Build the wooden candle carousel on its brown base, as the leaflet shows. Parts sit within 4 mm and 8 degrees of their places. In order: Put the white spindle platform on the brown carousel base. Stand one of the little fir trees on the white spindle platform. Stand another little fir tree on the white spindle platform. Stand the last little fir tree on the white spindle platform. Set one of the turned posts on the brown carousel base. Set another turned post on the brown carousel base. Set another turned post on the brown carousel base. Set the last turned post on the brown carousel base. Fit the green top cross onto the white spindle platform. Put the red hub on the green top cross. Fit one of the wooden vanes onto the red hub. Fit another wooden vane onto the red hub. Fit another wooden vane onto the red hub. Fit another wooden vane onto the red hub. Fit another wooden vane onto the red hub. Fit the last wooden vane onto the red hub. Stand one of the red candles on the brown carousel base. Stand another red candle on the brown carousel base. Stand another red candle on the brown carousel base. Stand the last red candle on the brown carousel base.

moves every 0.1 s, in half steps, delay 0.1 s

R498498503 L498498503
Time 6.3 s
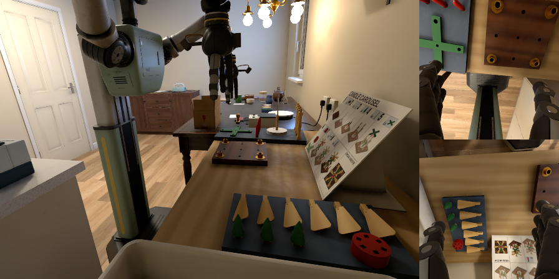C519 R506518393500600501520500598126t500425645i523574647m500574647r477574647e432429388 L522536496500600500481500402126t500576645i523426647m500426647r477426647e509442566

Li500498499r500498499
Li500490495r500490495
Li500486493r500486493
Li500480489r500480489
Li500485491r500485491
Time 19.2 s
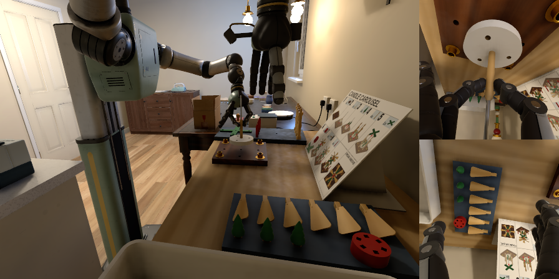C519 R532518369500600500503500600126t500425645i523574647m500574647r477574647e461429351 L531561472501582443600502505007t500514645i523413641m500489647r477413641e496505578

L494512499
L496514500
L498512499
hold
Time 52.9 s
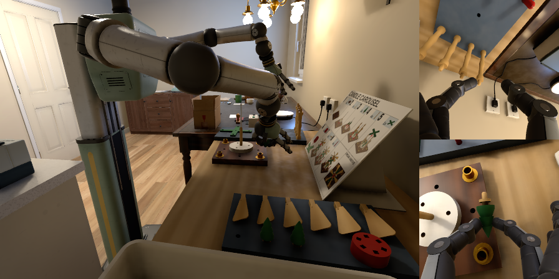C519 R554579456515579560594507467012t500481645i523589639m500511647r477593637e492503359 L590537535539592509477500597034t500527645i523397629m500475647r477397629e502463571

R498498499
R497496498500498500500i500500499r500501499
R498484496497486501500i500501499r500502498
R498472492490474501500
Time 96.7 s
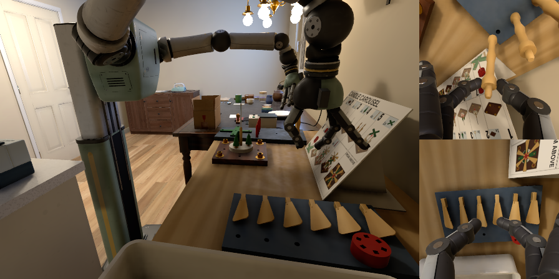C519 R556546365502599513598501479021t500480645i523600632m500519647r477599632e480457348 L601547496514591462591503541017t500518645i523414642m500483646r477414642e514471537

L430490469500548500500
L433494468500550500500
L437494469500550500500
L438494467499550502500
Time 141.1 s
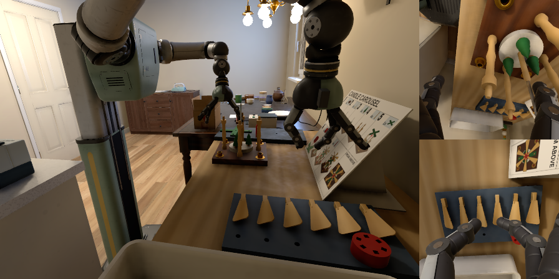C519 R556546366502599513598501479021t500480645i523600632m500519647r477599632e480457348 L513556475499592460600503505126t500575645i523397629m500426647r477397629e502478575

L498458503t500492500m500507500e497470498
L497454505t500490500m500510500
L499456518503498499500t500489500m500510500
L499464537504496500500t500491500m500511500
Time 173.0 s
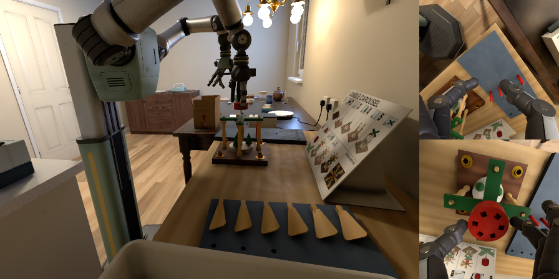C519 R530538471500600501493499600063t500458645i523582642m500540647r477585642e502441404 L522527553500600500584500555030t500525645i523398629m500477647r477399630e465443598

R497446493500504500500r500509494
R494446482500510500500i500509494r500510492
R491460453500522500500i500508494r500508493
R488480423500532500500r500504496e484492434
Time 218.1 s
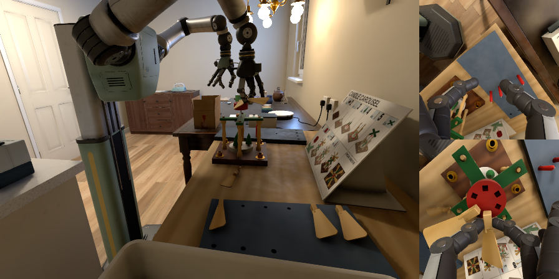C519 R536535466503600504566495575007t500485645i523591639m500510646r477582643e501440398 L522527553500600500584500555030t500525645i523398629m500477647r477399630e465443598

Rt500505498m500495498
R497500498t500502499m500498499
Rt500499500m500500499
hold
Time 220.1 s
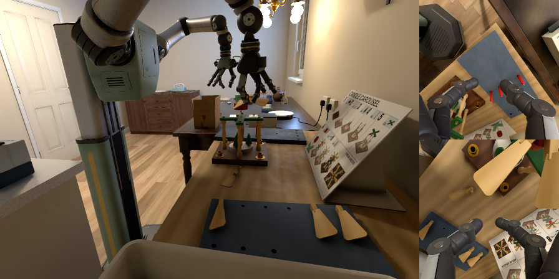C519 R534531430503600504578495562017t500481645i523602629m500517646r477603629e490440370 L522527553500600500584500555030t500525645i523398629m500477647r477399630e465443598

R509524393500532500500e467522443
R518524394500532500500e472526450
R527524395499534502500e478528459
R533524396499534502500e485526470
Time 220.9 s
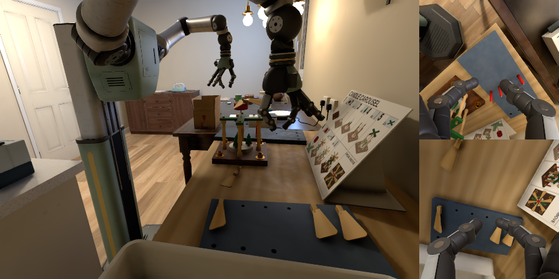C519 R548543383503600503599497514017t500481645i523602629m500517646r477603629e480452350 L522527553500600500584500555030t500525645i523398629m500477647r477399630e465443598

R549544415500532500500
R543560425500530500500
R538574434498528499500
R528588449498520499500e532566510
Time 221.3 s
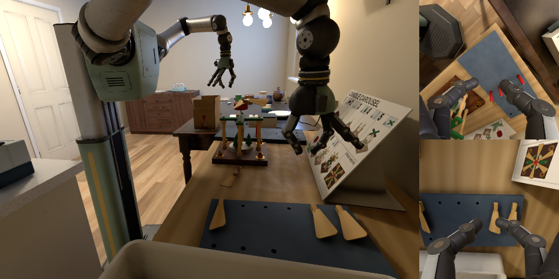C519 R558556366503600503600498490017t500481645i523602629m500517646r477603629e485460351 L522527553500600500584500555030t500525645i523398629m500477647r477399630e465443598

R519594465498514499500e526576507
R510588480e521564508
R503574490e515550507
R501552498e513532510
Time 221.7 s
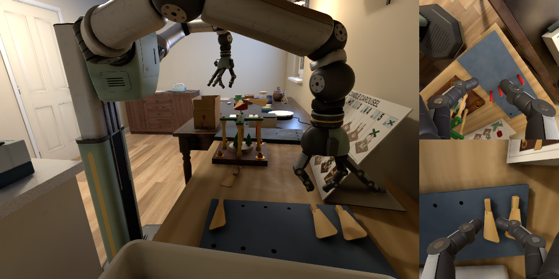C519 R562575360503600502599498484017t500481645i523602629m500517646r477603629e490474353 L522527553500600500584500555030t500525645i523398629m500477647r477399630e465443598

R499536502e511524509
R498516503
R497504501
hold
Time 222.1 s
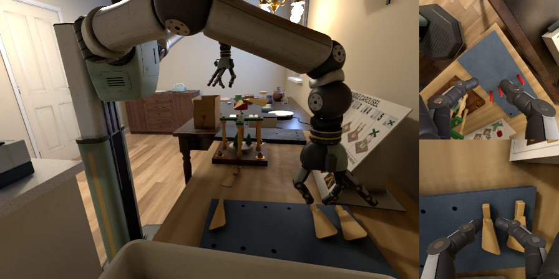C519 R562580361503600502599498484017t500481645i523602629m500517646r477603629e490477353 L522527553500600500584500555030t500525645i523398629m500477647r477399630e465443598

hold
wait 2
R498498503
R497496505
hold
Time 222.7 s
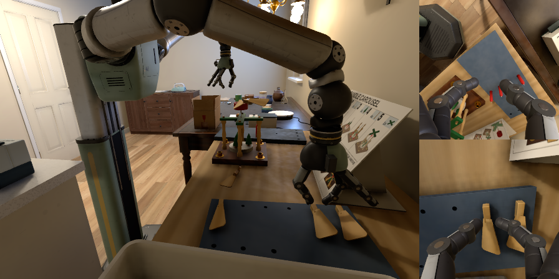C519 R562580361503600502599497484017t500481645i523602629m500517646r477603629e490477353 L522527553500600500584500555030t500525645i523398629m500477647r477399630e465443598

hold
hold
R497516498t500498500m500502500
R496534500500498500500
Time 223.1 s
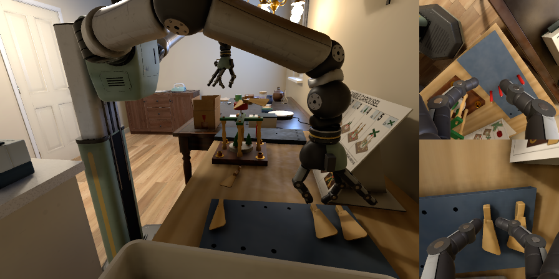C519 R562580361503600502599497484017t500481645i523602629m500517646r477603629e490477353 L522527553500600500584500555030t500525645i523398629m500477647r477399630e465443598

R496534500
R497522501
R497510501
R497502501
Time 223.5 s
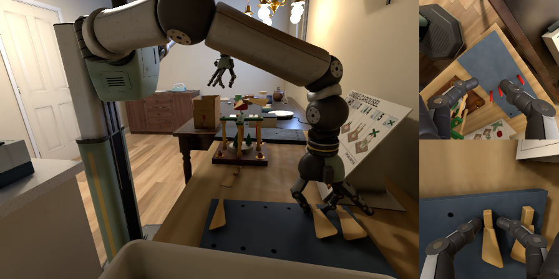C519 R561587361503600503599498485021t500480645i523602629m500519646r477603629e491481354 L522527553500600500584500555030t500525645i523398629m500477647r477399630e465443598

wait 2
Rt500501500m500499500
R499504502t500504500m500495500
hold
Rm500495500
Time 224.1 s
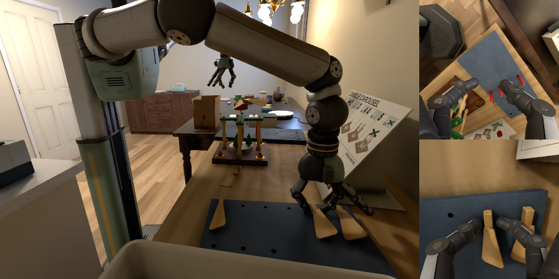C519 R561587361503600502599498485018t500481645i523602629m500516647r477603629e492481354 L522527553500600500584500555030t500525645i523398629m500477647r477399630e465443598

Rt500504500m500495500
Rt500504500m500495500
Rt500504500m500495500
R498504499t500504500m500499500
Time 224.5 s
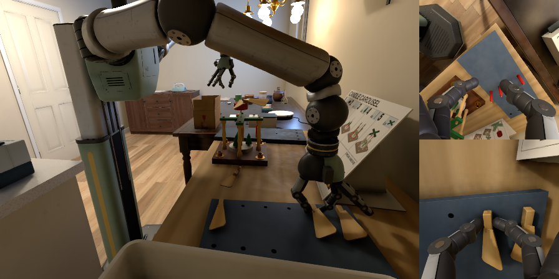C519 R561587361502600502599498485010t500483645i523602629m500512647r477603629e492481354 L522527553500600500584500555030t500525645i523398629m500477647r477399630e465443598

Rt500501499m500497498
Rt500504498i500496503m500492496r500497502
Ri500494505m500491496r500494505
Ri500494505r500494505
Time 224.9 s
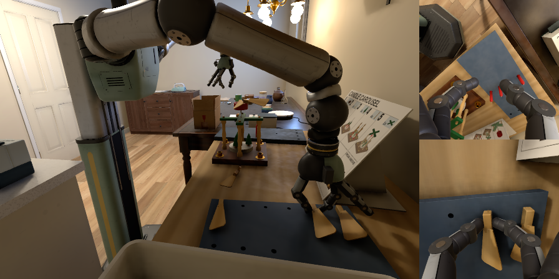C519 R561587361503600503599498485009t500484644i523600631m500510646r477601631e492481354 L522527553500600500584500555030t500525645i523398629m500477647r477399630e465443598

Ri500494505r500494505
R498502499t500505499i500494505r500494505
R497492501i500493505r500493505
R497480501
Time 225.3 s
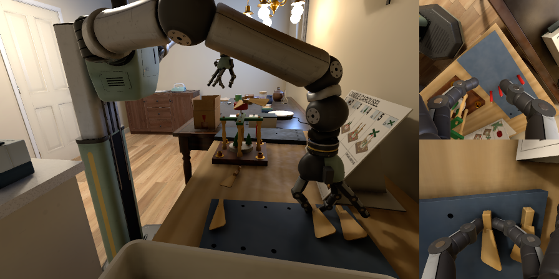C519 R561587361503600502599498485008t500484644i523594637m500510646r477594636e491481354 L522527553500600500584500555030t500525645i523398629m500477647r477399630e465443598

R497468501i500498502r500498501
R497460501i500497502r500497501
R496452500r500497502
R497440501i500498501r500495503e497464501
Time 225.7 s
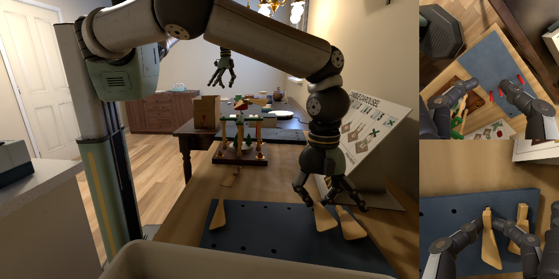C519 R561580361503600502599497485008t500484645i523589640m500510646r477589640e490476352 L522527553500600500584500555030t500525645i523398629m500477647r477399630e465443598

R496420502500498500500r500495503
R497402505500492500500i500499500r500497501
R494400510500480500500i500498501r500498501
R495404516500470500500i500497501r500498501
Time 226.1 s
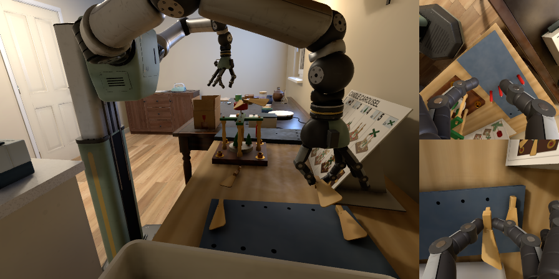C519 R561562362503600502599497490008t500484645i523587641m500510646r477584642e486466351 L522527553500600500584500555030t500525645i523398629m500477647r477399630e465443598

R493414524499464502500i500496502
R492420533497462501500e500450519
R489432540498464499500
R488438547500464500500
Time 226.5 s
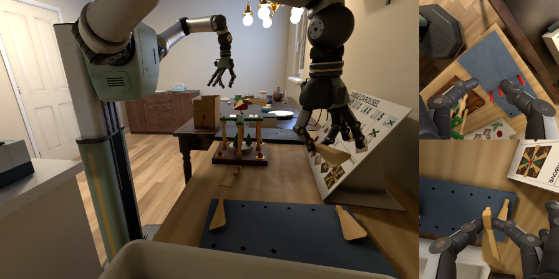C519 R560543367503600502598497517008t500484645i523583643m500510646r477583643e485456353 L522527553500600500584500555030t500525645i523398629m500477647r477399630e465443598

R487446553500464500500
R486454557500464500500e502458524
R484464561500464500500e501458526
R484470565498464499500
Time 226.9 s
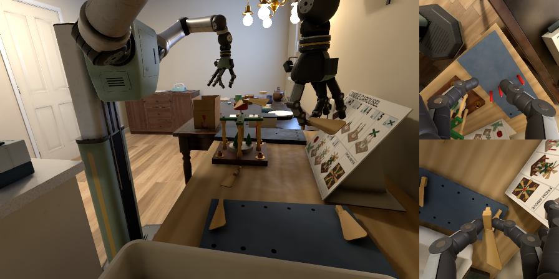C519 R557533379503600502590497544008t500484645i523583643m500510646r477582643e484447356 L522526553500600500584500555030t500525645i523398629m500477647r477399630e465443598

R484478565498464499500
R484480565501462498500
R484484565501464498500
R483488567500464500500
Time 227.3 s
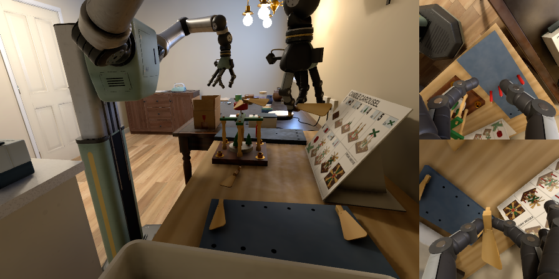C519 R554528393503600503574496567008t500484645i523583643m500510646r477582643e485444360 L522527553500600500584500555030t500525645i523398629m500477647r477399630e465443598

R483490567500464500500i500499500m500494498e513484529
R483490567501464498500e511482528
R484490565501464498500
R484490565501462498500
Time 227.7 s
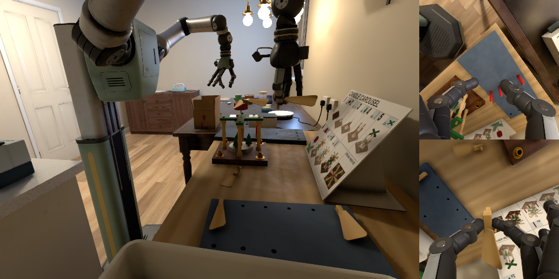C519 R551526408503600503553496585008t500485644i523582643m500510646r477582643e487440365 L522527553500600500584500555030t500525645i523398629m500477647r477399630e465443598

R485490568501462498500
R485490568501464498500
R482490568501464498500
R483490567501464498500e513484541
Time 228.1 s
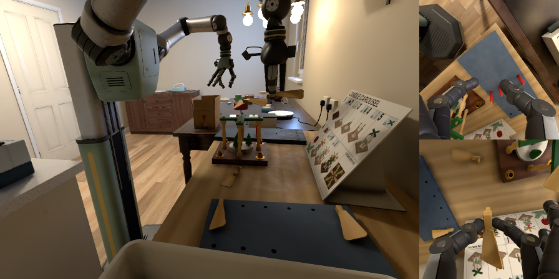C519 R548524423502600504527495596008t500485644i523582643m500511646r477582643e490438372 L522527553500600500584500555030t500525645i523398629m500477647r477399630e465443598

R482488571501464498500
R481488573501464498500
R481490573501464498500
R481490577501462498500
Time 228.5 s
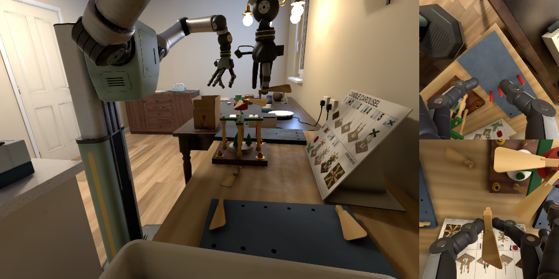C519 R544522439502600505500495600008t500485644i523582643m500511646r477582643e492434381 L522527553500600500584500555030t500525645i523398629m500477647r477399630e465443598

R482492580503464499500
R481494585502466501500e514490565
R477498591500474500500
R476506593501482498500
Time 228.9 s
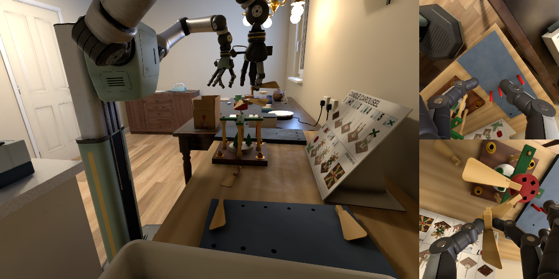C519 R540521458500600506473494596008t500485644i523582643m500511646r477582643e495432395 L522527553500600500584500555030t500525645i523398629m500477647r477399630e465443598

R482520576
R489528549
R493532524
R497528505
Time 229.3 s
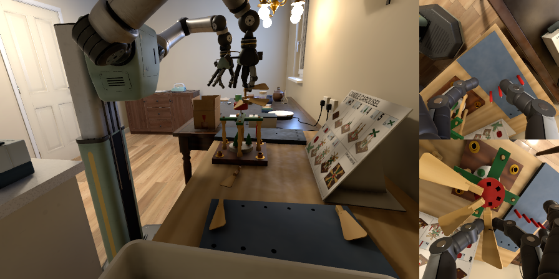C519 R537526473500600506468494595008t500485644i523582643m500511646r477582643e499436404 L522527553500600500584500555030t500525645i523398629m500477647r477399630e465443598

R497518498
hold
hold
hold
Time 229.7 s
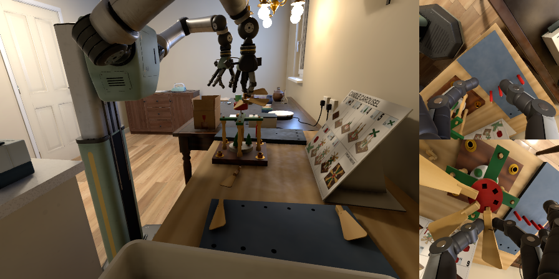C519 R537529473501600507468494595008t500485644i523582643m500511646r477582643e500437404 L522527553500600500584500555030t500525645i523398629m500477647r477399630e465443598

R497498498500498500500
R498498496
R498498496497500498500
R500500496492502498500
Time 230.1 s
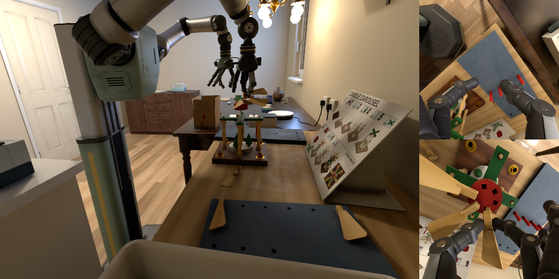C519 R537529473501600506468494594008t500485644i523582643m500511646r477582643e500437404 L522527553500600500584500555030t500525645i523398629m500477647r477399630e465443598

R499500497492500498500
R498500499
R498502496498500499500
R499504495
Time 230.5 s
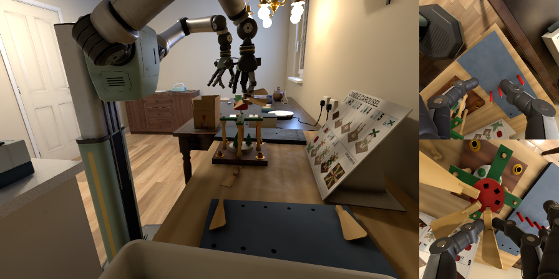C519 R537530473502600502468499595008t500485644i523582643m500511646r477582643e500436407 L522527553500600500584500555030t500525645i523398629m500477647r477399630e465443598

R498506496
R498506499
R498506499
hold
